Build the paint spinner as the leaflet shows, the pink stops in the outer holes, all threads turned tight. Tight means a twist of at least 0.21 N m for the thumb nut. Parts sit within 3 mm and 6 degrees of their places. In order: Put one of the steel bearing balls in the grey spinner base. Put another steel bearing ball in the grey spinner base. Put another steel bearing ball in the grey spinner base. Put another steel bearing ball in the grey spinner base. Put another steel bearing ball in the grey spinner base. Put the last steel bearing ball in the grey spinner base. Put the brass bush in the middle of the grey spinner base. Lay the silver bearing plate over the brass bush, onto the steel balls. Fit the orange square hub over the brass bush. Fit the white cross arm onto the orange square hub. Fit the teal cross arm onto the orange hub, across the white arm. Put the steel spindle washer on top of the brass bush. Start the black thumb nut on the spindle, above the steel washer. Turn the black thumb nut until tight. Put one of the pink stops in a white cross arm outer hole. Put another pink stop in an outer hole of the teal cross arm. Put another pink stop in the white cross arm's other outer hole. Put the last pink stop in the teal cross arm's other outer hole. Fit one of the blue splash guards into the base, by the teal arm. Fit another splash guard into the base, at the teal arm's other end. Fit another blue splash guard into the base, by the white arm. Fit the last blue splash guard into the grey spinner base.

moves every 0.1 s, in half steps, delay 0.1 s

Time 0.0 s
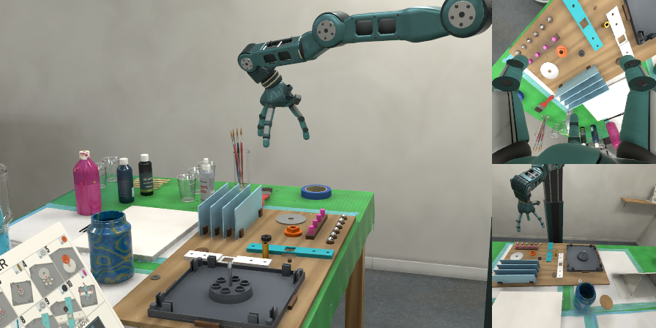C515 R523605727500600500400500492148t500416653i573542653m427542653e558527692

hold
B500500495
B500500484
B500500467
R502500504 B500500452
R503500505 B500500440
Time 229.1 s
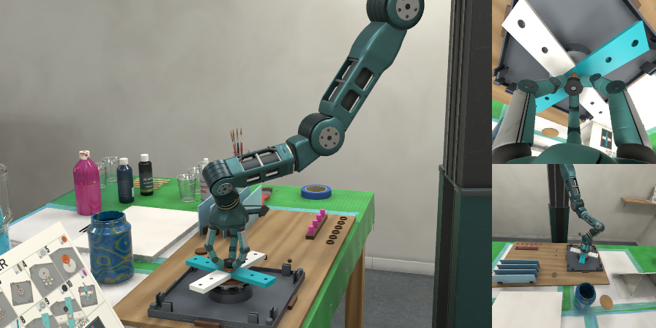C515 R488661630499600500467500406025t500479651i517510652m482510652e542583633

R501498502497606499500
R501498502498606501500
R501498502497602499500
R501498502499578498500
R501496502499552498500
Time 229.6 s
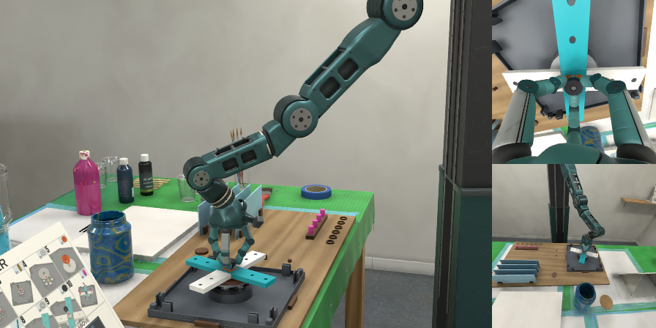C515 R488661630499600501407499464025t500479651i517510652m482510652e529573636

R501496502498540501500
R501498502498538501500
R501498502498536501500
R501498502498540501500
R501498502498564501500
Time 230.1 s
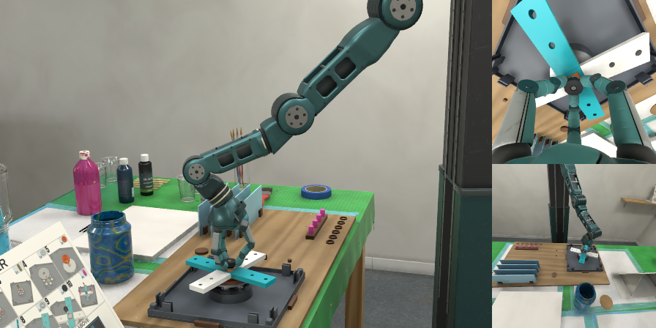C515 R488661630500600501401500512025t500479651i518510652m482510652e528573640

R501498502498590501500
R501498502498604501500
R501498502497608502500
R501498502497608502500
R503498501499608503500
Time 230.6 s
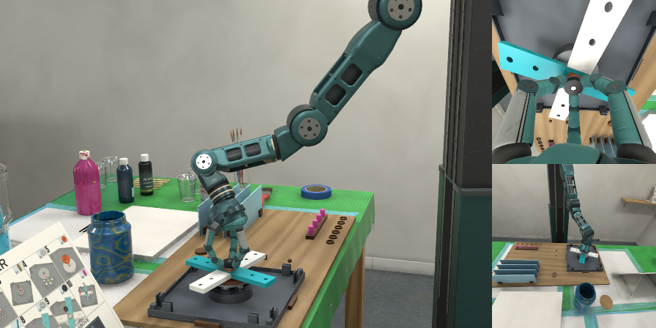C515 R488661630501600501430499571025t500478651i517510652m482510652e539582646

R503498501499606503500
R503496501499608503500
R503496501498608501500
R503498501499608503500
R503496501499608503500
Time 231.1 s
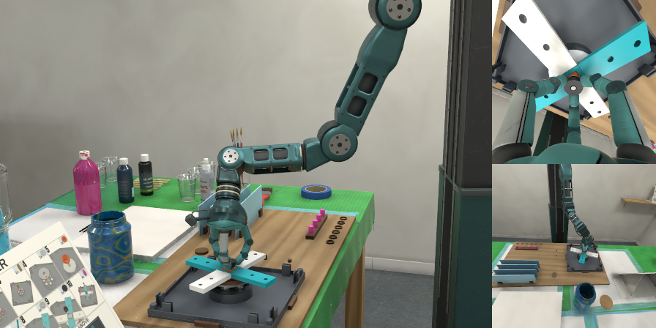C515 R488661630501600501520498598025t500478651i517510652m482510652e557592648

R502496499499604503500
R502496499498590504500
R500496500499570506500
R500496500501540504500
hold
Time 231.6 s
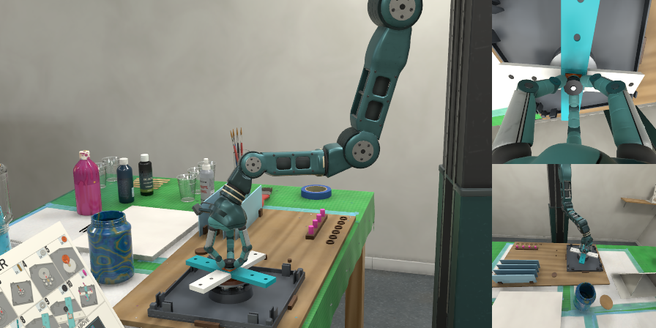C515 R488661630501600500591499542025t500478652i517510652m482510652e569596646

Rt500518491i477486486m522486486
Rt500516492i479487488m520488488
Ri479487488m520488488
Ri479487488m520487488
R500494500
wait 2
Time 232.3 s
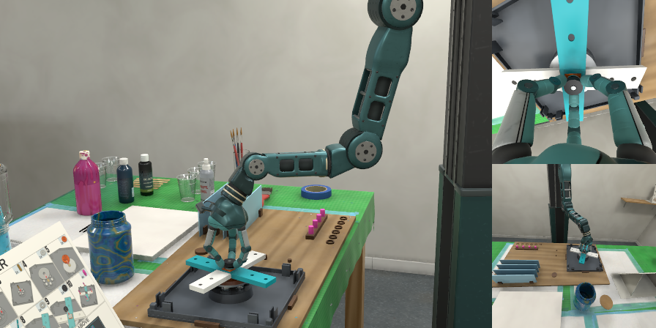C515 R488661630500600500593500536026t500478652i518510652m482510652e569596646

R497492499t500514494i483489491m517490491
R497490499t500505498i494496497m506496497
Rt500499500i501500500m499500500
Rt500499500
Rt500498500i501501500m499500500
R502500499499496498500t500497500i501501499m500500499
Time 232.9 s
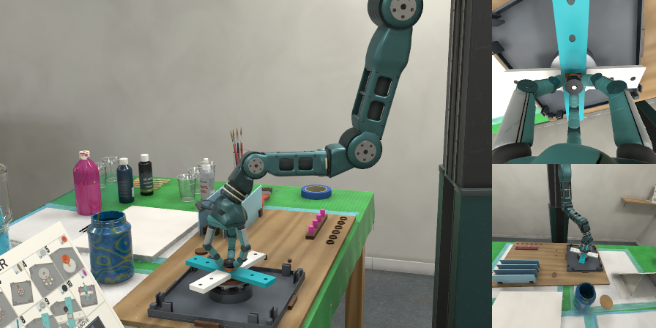C515 R487660630500600500593500536030t500477652i520511653m479512653e569596646

R502502499499474498500t500496500i503502499m498501499
R501502502502446499500t500498500
R501500502502418499500
R501500502500400500500t500499500i503501500m498501500
R500500500500390500500
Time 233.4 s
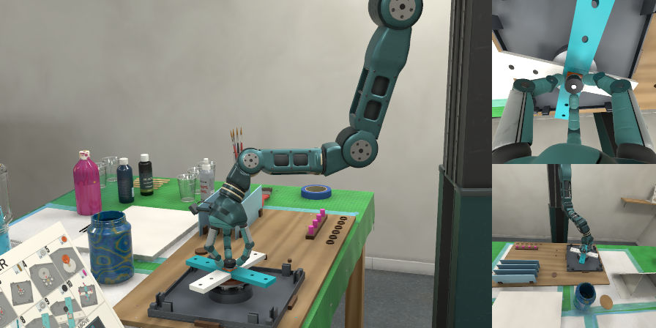C515 R488660630501600501574499567036t500473652i523513652m477513652e566595647

R497500499500388500500
R497500499499388498500
R498500501499390498500m499501500
R498500501499390498500t500499500
R500500500500390500500
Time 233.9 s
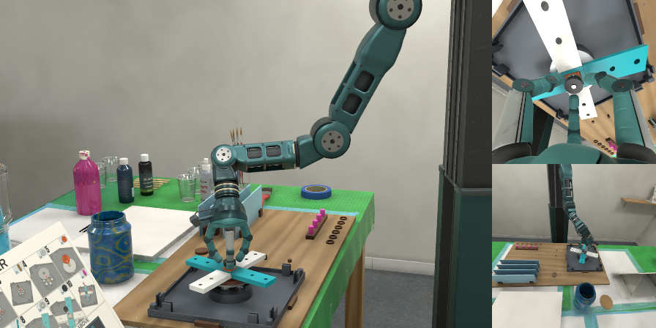C515 R488660630500600501483499598039t500473652i525514652m476514652e549588648

R500498500500390500500
R501498497500390500500
R499498498502390499500
R499500498502390499500
R499498498500390500500
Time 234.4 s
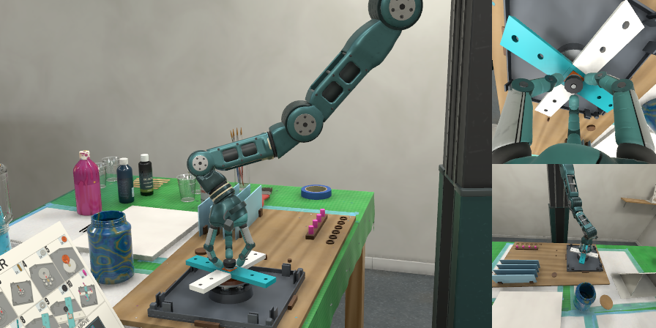C515 R488660631499600500407499538040t500472652i525514652m475514652e532577643

R502498499500388500500
R502500499502390499500
R502500499502390499500
R500500500500390500500
R502500499500390500500
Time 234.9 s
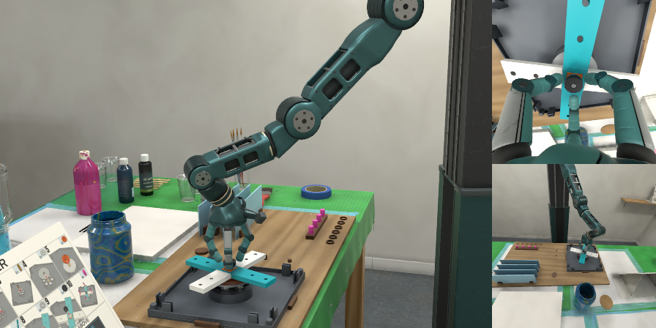C515 R487660630499600500420499441040t500472652i525514652m475514652e532575634

R502500499500390500500
R503500501501392502500
R501500502501408502500
R501500502503428501500
R500500500500460500500
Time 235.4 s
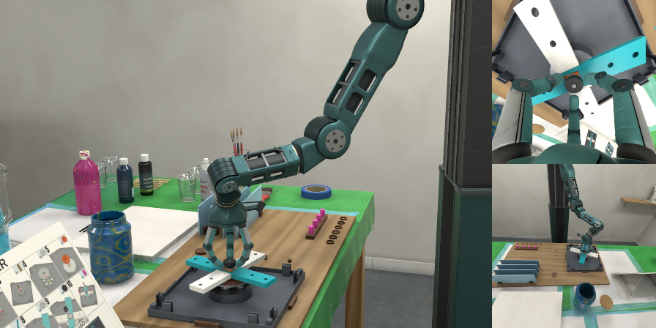C515 R488660630500600499503499400040t500472652i525514652m475514652e549587634

R500500500500486500500
hold
hold
hold
hold
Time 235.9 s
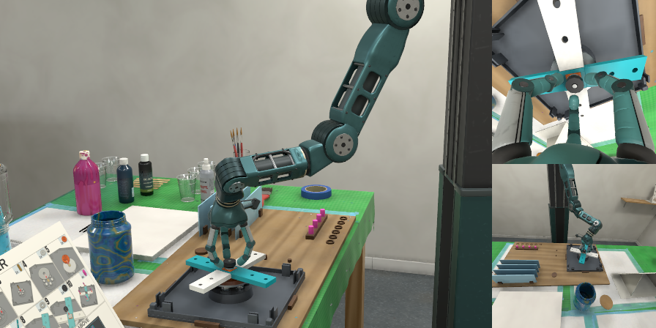C515 R487660630500600500521500402040t500472652i525514652m475514652e552589635

R502502499
R502504499
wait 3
R500502500t500504500i496498500m503498500
R500504500
hold
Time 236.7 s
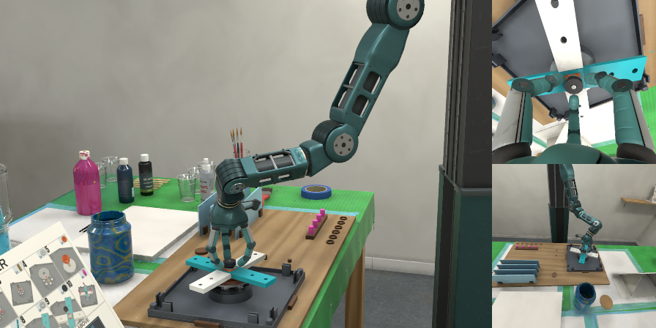C515 R488661630500600500521500402039t500472652i524514652m476514652e552589635

Rt500504500i496498500m503498500
Ri496498500m503498500
R500500500500508500500t500504500i496498500m503498500
R500500500500544500500t500498500i501500500m503498500
R499502498500584500500t500504498i494496497m505497498
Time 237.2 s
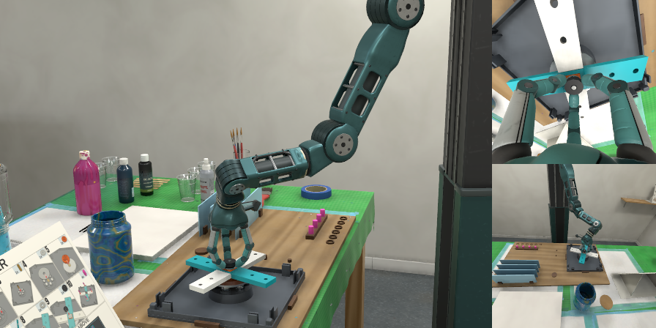C515 R488661630500600500519500402030t500477652i520511653m480512652e552589635

R497500499500604500500t500514494i482490490m517490491
R498500501500610500500t500523489i472484482m527485483
R498498501500610500500t500525487i471483480m529483480
R501498502500610500500m528484481
R501498502499608498500
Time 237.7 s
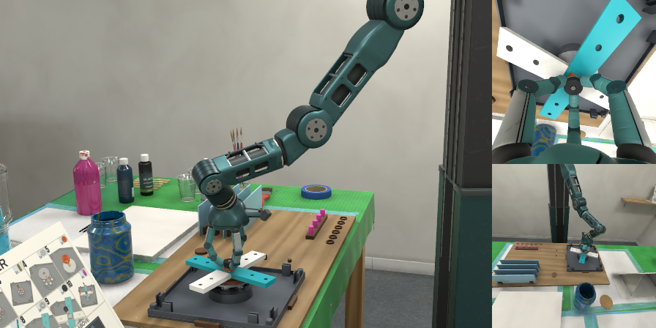C515 R488661630499600500435500424025t500478652i517510651m482510651e535578633

R501498502499608498500
R500498500500608500500t500521489i474485483m525485483
R500496500500608500500t500522488i473484482m526484482
R501496502498608501500t500521489i474485483m525485483
R501498502498606501500t500518491i479488487m521488487
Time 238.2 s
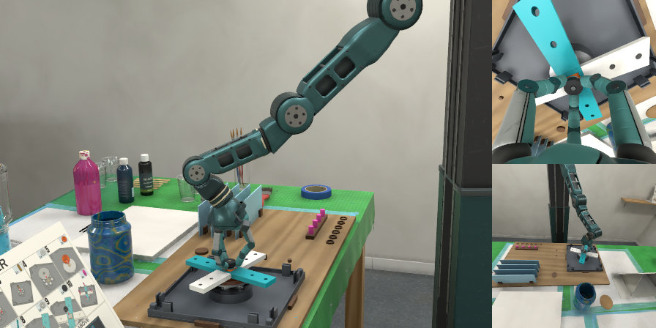C515 R487661630500600501401500513025t500478651i517510651m482510651e528573640

R502498499498588501500t500520490i476486485m524486485
R502496499500568500500t500523488i473484482m526484482
R502498499500560500500t500524488i471483481m528484481
R502498499498558501500
R502496499499556503500
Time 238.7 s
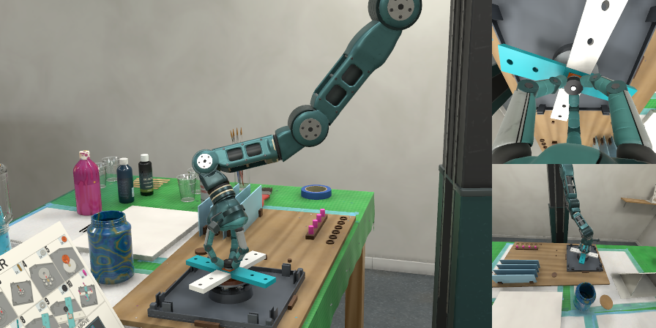C515 R488661630501600501437500578025t500479651i517510651m482510651e539582646

R502496499501554502500
R502498499500542500500
R502498499500528500500
R501496497501522502500
R501496497501520502500
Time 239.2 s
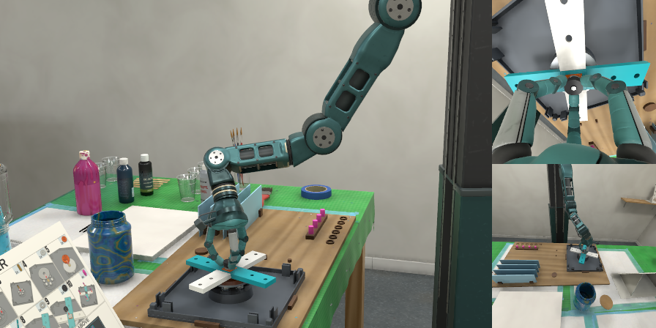C515 R488661630501600500474500596025t500479652i518510652m482510651e547587648

R502498499501520502500
R502498499501520502500
R502498499500496500500
hold
hold
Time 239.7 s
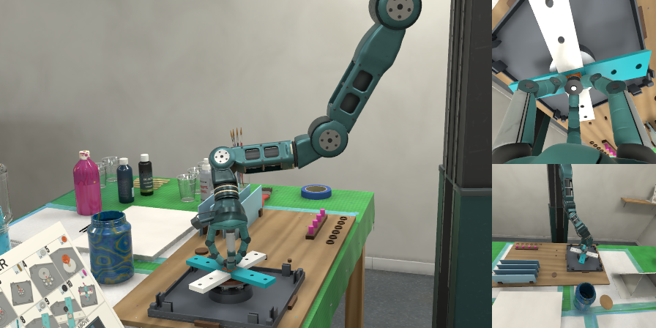C515 R488661630501600500485500599025t500479652i518510652m482510651e549588648

hold
hold
R502498499500508500500
R502498499500518500500
R502498499501522502500
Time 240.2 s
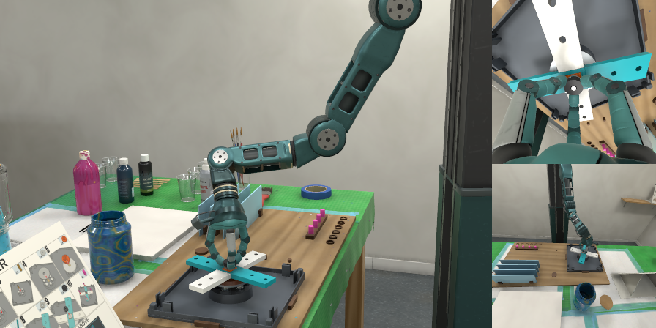C515 R488661630501600500486500599025t500479652i518510652m482510651e549588648

R502498499501522502500
R502498499500518500500
R502498499500512500500
R502500499500496500500
hold
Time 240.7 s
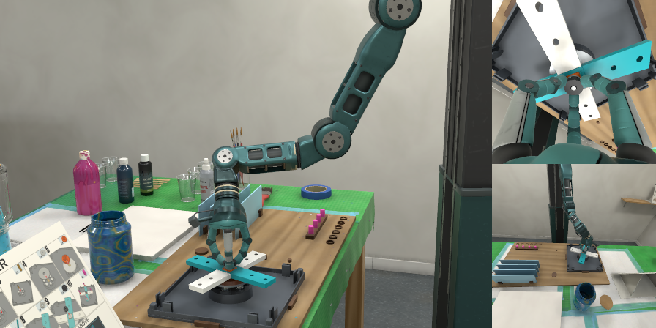C515 R488661630501600499499501600025t500479652i518510652m482510651e552590648

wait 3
Rt500514493i482490490m516491491
Rt500501499i498499499m502499499
R502502499t500499500i501500500m499500500
Rt500499500i501501500m499501500
Rt500498500i501501500m499501500
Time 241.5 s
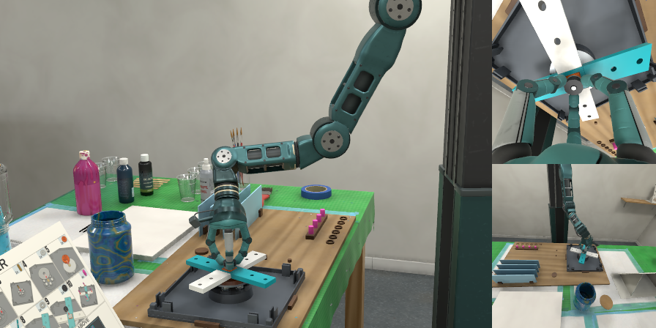C515 R488661630501600499496501600027t500477652i519511652m481511652e551589648

R500498500t500497500i501501500m498501500
R501478502t500496500i502501500m497502500
R503456508t500498500
R516446528501506502500i502501500
R530446552500512500500t500499500i502501500
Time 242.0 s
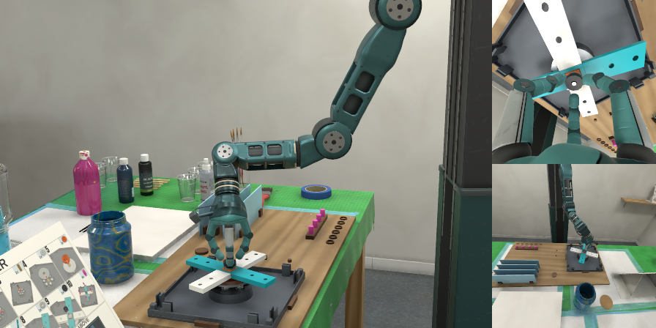C515 R488657631501600500496500600035t500473652i522513653m478513652e553590648

R546460575500516500500i502501500m499501501
R553476589500518500500
R557490594502518499500
R557496594502518499500m499500500
R557502594502520499500
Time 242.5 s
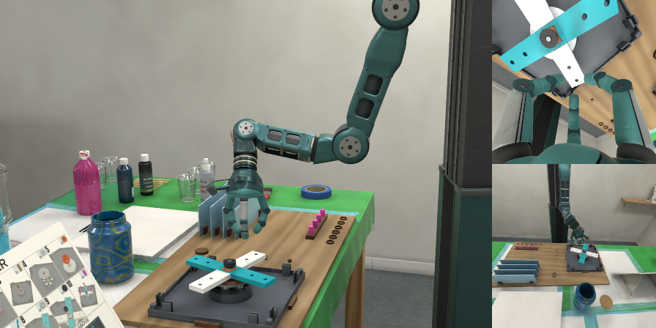C515 R498648648500600499509501600039t500472652i524514653m476514653e566595653

R557508594502520499500t500499501
R557510594502520499500
R556512593502520499500
R557516594502518499500
R557518594502518499500
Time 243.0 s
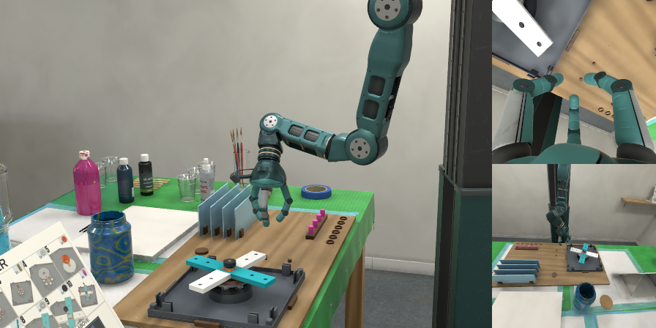C515 R515649675500600499528501596040t500471653i524514653m476514653e575597657

R556518593502518499500
R554518594502518499500
R554522594502516499500
R556524593502516499500
R556526593502514499500
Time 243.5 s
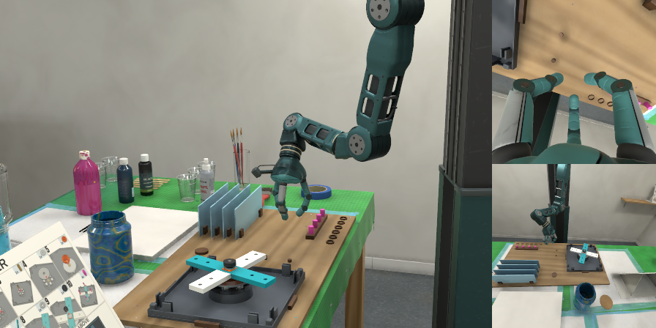C515 R530654700500600499543501590040t500471653i524514653m476514653e577596663

R553528589502512499500
R552532588502512499500
R548534581502510499500
R537532562502508499500
R524528539
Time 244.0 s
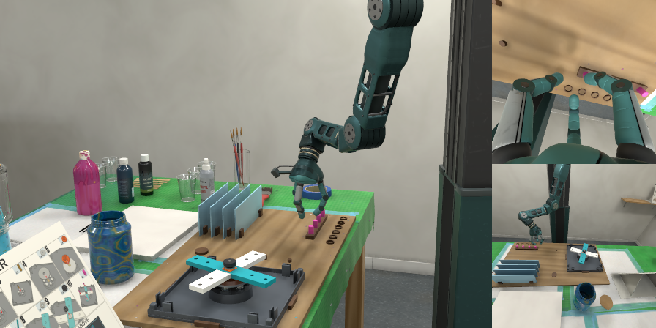C515 R544663723500600500554501584040t500471653i524514653m476514653e577592678

R511516517
R503506505
hold
hold
hold
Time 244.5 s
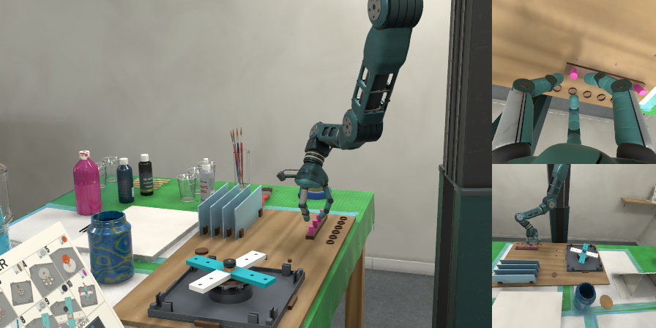C515 R548667729500600500555500583040t500471653i524514653m476514653e577590683

hold
R499514498t500506500i495497500m505497500
R499528498
R500534500
R498532501t500507497i491495496m509495496
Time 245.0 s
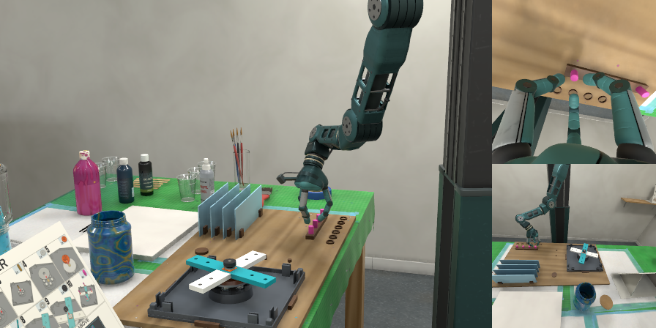C515 R548669729500600500555500583033t500476653i521512653m479512653e577589684

R498532501t500501500i499500500m501500500
R500530500
R500518500
R500506500500502500500t500499500
hold
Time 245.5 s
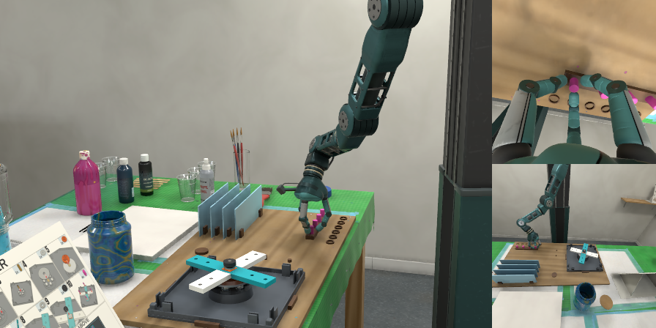C515 R547677729500600500555500583026t500478653i518510652m482511652e575587689

hold
hold
Rt500503500i498499500m502499500
R500502500t500505500i496497500m504497500
hold
Rt500505500i495497500m505497500
